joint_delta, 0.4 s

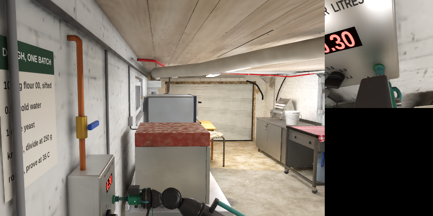R joints -77 117 204 198 27 -29 -24, 221 962 1341, 0 100 0, 100 0 0, 40. Torso joints 447. Camera -609 809 1713, 100 -1 -9, -1 -100 0

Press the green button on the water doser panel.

R501502497497500497500500
